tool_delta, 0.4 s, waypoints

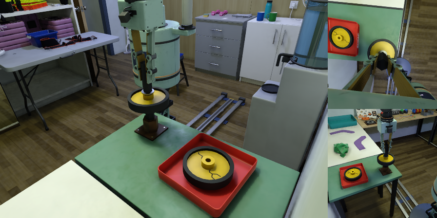R -75 305 730, 0 100 0, -74 0 67, 30. Camera 553, -2 53 85, 100 5 0

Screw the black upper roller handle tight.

R500500500500500540470
